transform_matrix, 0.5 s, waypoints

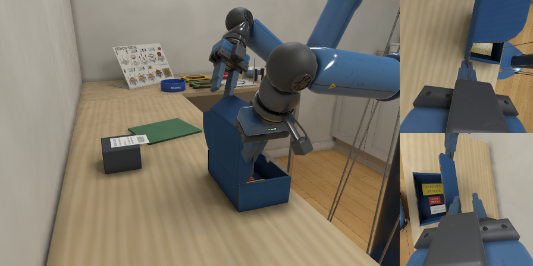R 630 -82 266, 48 51 -71, 85 -6 53, 30. L 654 94 168, -3 -50 -87, -100 7 -1, 2. Base. Camera 972 581 432, -36 -86 -35, -92 39 -1
right matrix: -0.229 0.845 0.483 0.630 0.857 -0.060 0.511 -0.082 0.461 0.531 -0.711 0.266; gripper: 0.030
left matrix: -0.065 -0.997 -0.030 0.654 -0.864 0.071 -0.498 0.094 0.499 -0.006 -0.867 0.168; gripper: 0.002
base: 0.000 0.000 0.000

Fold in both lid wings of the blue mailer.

right matrix: -0.063 0.969 0.240 0.635 0.865 -0.067 0.498 -0.189 0.498 0.239 -0.833 0.238
left matrix: -0.065 -0.998 -0.028 0.654 -0.864 0.070 -0.498 0.094 0.499 -0.008 -0.867 0.168; gripper: 0.000
